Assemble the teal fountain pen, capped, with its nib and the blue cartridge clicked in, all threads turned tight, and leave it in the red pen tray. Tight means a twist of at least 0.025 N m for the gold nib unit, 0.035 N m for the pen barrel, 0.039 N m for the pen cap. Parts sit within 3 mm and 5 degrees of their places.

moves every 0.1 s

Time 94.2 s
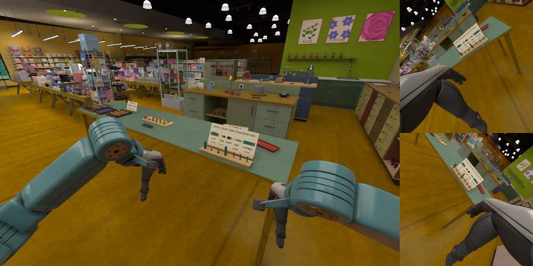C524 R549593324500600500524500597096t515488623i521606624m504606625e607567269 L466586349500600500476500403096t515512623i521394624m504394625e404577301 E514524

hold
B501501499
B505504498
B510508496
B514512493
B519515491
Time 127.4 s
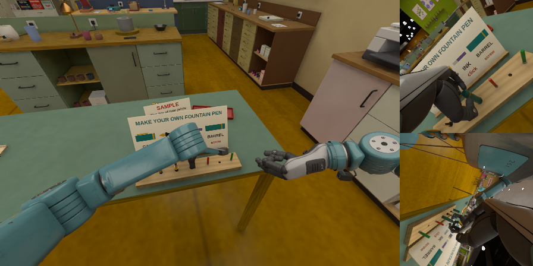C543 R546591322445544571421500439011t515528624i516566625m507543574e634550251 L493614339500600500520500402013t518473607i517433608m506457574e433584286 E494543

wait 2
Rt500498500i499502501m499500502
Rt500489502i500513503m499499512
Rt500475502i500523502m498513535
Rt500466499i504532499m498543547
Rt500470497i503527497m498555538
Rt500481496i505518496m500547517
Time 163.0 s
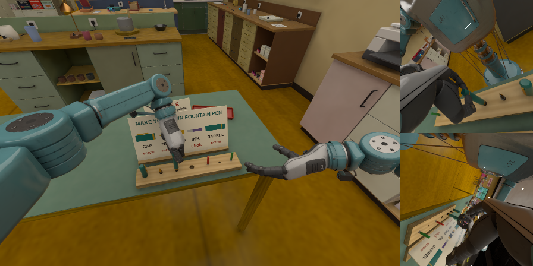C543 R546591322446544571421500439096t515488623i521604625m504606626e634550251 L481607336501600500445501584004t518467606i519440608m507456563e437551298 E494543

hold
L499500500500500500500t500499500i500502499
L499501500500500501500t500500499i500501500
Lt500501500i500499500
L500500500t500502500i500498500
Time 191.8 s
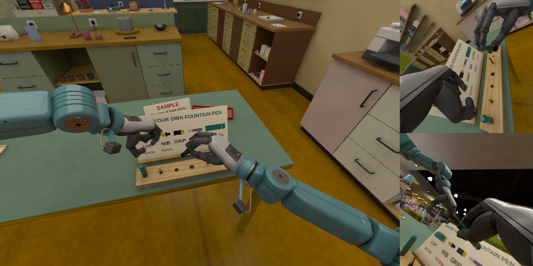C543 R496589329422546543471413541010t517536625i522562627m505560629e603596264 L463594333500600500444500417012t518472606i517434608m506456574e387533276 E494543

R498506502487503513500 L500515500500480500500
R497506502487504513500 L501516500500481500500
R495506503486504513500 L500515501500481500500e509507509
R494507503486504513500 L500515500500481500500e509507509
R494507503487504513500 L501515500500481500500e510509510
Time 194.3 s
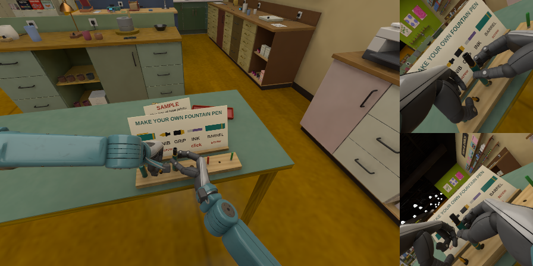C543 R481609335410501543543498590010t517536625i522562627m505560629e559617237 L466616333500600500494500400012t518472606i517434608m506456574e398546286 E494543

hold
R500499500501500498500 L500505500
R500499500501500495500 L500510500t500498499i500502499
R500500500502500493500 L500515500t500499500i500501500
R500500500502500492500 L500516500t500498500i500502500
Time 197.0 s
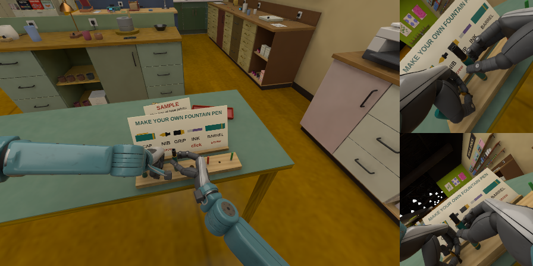C543 R481610335410510543542490590010t517536625i522562627m505560629e563617241 L466622333500600500494500400001t518465606i519443607m506456569e399550286 E494543

L500460500i500503499m500500497e496477499
L500453500m500500497e495473498
L500453500500497500500e496473498
L500460501500493500500e501478500
L500470500499489500500e506485503
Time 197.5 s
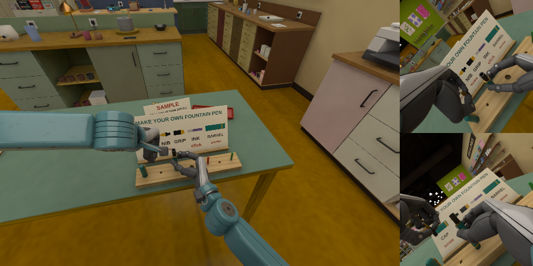C543 R481610335410510543542490590010t517536625i522562627m505560629e563617241 L466600333500600500498500400001t518465606i519443608m506456565e397537285 E494543

L502479501499485500500e512488507
L505488501500482501500
L509494502500482501500
L513498503500482500500
L515501504499482500500
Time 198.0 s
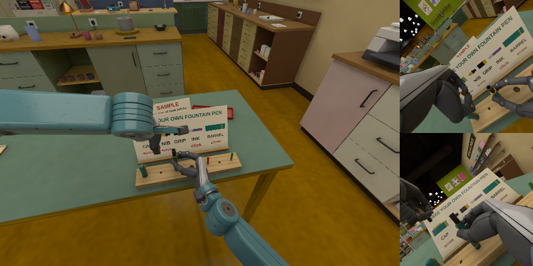C543 R481610335410510543542490590010t517536625i522562627m505560629e563617241 L470593334500600500529500404001t518465606i519443608m506456565e407534291 E494543

L517502504499482501500
L517502504500482501500
L516503503500482500500e530501510
L514503503500483500500
L511503502500486500500
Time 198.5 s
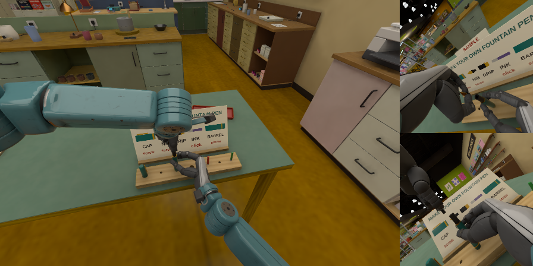C543 R481610335410510543542490590010t517536625i522562627m505560629e563617241 L478595336500600499559499419001t518465606i519443608m506456565e423535297 E494543

L506504501500491500500
L501504501500495500500
hold
hold
L500500500
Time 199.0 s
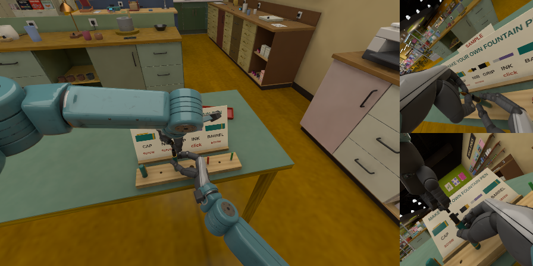C543 R481610335410510543542490590010t517536625i522562627m505560629e563617241 L480596336500600499566499425001t518465606i519443608m506456565e427537298 E494543

hold
L500501500
L500502500500500501500
L500504500
L500506501
L500507501
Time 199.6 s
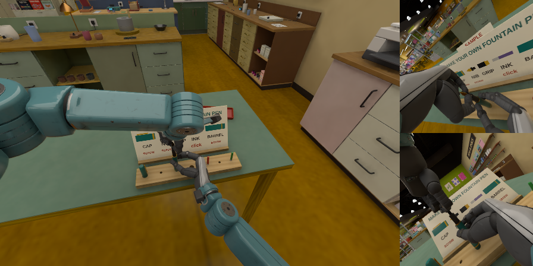C543 R481610335410510543542490590010t517536625i522562627m505560629e563617241 L480598336499600498566499425001t518465606i519444608m506456565e428538298 E494543

L500506500
L500504500
hold
hold
L500501500500502500500t500497499i501504498m500499499
L500501500500511500500
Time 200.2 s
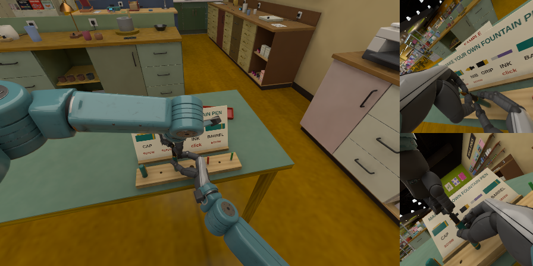C543 R481610335410510543542490590010t517536625i522562627m505560629e563617241 L480599336499600499565500424001t518465606i519444607m506456565e427539298 E494543

L500501501500523499500
L499501501500537499500
L499501501499547499500
L500501501499552500500
L501501501500553499500
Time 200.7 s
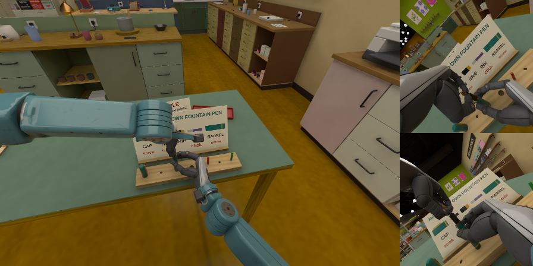C543 R481610335410510543542490590010t517536625i522562627m505560629e563617241 L480599337499600498502498400001t518466606i519444607m506455565e411538293 E494543

L501501501500553499500
L500502500499553499500
L500502501499553499500
L501501501498552498500
L501501501499552498500
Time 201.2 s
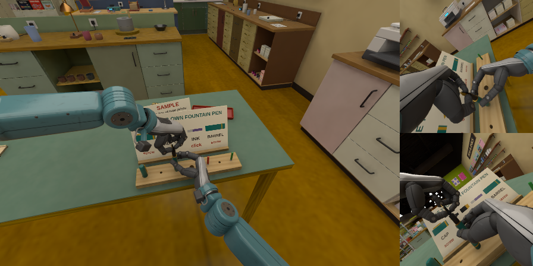C543 R481611335410510543542490590010t517536625i522562627m505560629e563617241 L480599337498600498419497441001t518466606i519444607m506455564e400539287 E494543

L501501501500554499500
L501502501500555499500
L502502500499555499500
L502501499499554499500
L501501498499553499500
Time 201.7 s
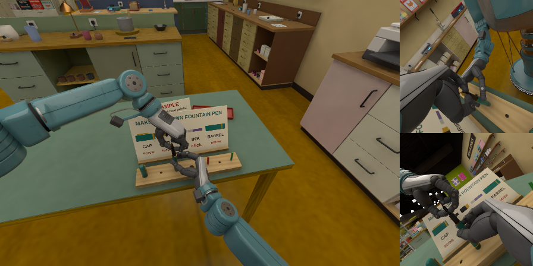C543 R481611335410510543542490590010t517536625i522563627m505560629e563617241 L481599337499600500406499535001t518466606i519444607m506455564e415549294 E494543

L501501498499549500500
L501501498499540500500
L500501499499528501500
L499501499499514501500
hold
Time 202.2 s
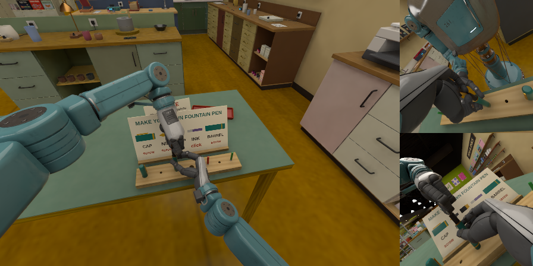C543 R481610335410510543542490590010t517536625i522562627m505560629e563617241 L481600336500600499444501583001t518466606i519444607m506455564e437549299 E494543

L500501500
hold
L500500500500500500500t500498500i500502499
Lt500499500i500501500
Lt500501500i500499500
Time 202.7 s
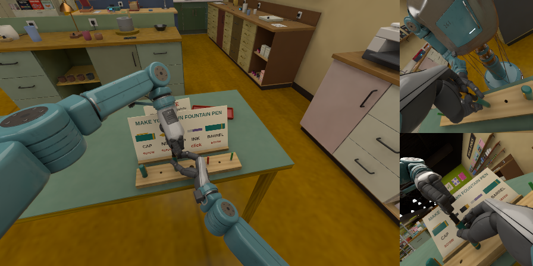C543 R481610335410510543542490590010t517536625i522562627m505560629e563617241 L481599336500600499445501583002t518466606i519443608m506455564e437549299 E494543

L500499501500500499500t500502500i500498500
L500498501500496499500t500503500i500497500
L500499501500486499500t500503500i500497500
L500500501500474500500i500497500
L499500501500461500500i499497500m500501504
